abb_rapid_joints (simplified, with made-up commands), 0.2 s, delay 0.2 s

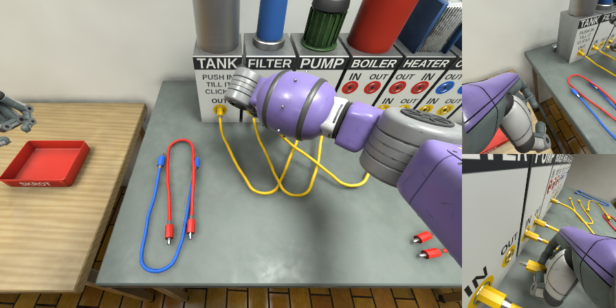R joints 88 15 -82 69 32 -103 145, 608 -129 48, 32 1 -95, 5 -100 0, 4, tips 17 33 106, 18 59 109, 6 45 62, -10 44 55. L joints 56 90 -37 94 117 -64 -1, 420 399 192, -26 -42 -87, -96 17 20, 15, tips 17 -26 106, 17 -68 108, 6 -43 74, -10 -40 66. Torso joints 470. Base. Head 0 52. Camera 143 1 501, 62 0 -79, 0 -100 0
T_ROB_R: MoveAbsJ [87.7,14.7,-81.6,69.3,31.5,-103.4,145.4], v10, fine, tool0;
T_ROB_R: g_MoveTo 3.6;
T_ROB_R: Set_thumb [16.8,33.5,106.3];
T_ROB_R: Set_index [18.2,59.0,108.7];
T_ROB_R: Set_middle [6.5,45.2,62.0];
T_ROB_R: Set_ring [-10.1,43.7,55.4];
T_ROB_L: MoveAbsJ [56.3,89.8,-36.9,94.4,116.5,-64.4,-0.6], v10, fine, tool0;
T_ROB_L: g_MoveTo 15.3;
T_ROB_L: Set_thumb [17.0,-25.6,106.1];
T_ROB_L: Set_index [17.1,-68.3,107.6];
T_ROB_L: Set_middle [6.5,-43.3,73.9];
T_ROB_L: Set_ring [-10.2,-40.0,65.9];
Set_torso [469.7];
Set_base [0.0,0.0,0.0];
Set_head [0.0,51.9];

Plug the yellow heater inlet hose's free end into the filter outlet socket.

T_ROB_R: MoveAbsJ [87.7,12.6,-81.5,64.3,31.1,-101.1,144.3], v100, fine, tool0;
T_ROB_R: g_MoveTo 0.0;
T_ROB_R: Set_thumb [21.5,58.6,90.3];
T_ROB_R: Set_index [24.1,34.9,91.6];
T_ROB_R: Set_middle [6.5,45.2,62.8];
T_ROB_R: Set_ring [-10.1,43.0,56.1];
T_ROB_L: MoveAbsJ [56.3,89.8,-36.9,94.3,116.7,-64.4,-0.7], v10, fine, tool0;
T_ROB_L: g_MoveTo 15.5;
T_ROB_L: Set_index [16.5,-69.1,107.5];
T_ROB_L: Set_middle [6.5,-43.4,73.8];
T_ROB_L: Set_ring [-10.2,-40.1,65.5];
Set_base [0.0,-0.2,0.0];
Set_head [0.1,51.9];
